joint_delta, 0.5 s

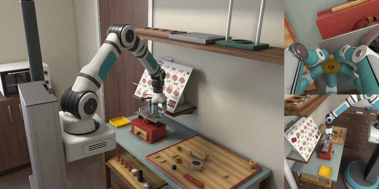R joints -25 42 92 0 46 -4, 591 246 172, 0 0 -100, 88 48 0, 23, tips 0 -20 145, 18 -6 146, 11 15 145, -12 15 145, -19 -6 145. Torso joints 811. Camera -193 -948 818, 46 82 -34, 87 -49 0

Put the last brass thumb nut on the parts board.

R500462498500540500485t500512494i481506489m489486490r512486490l517505490
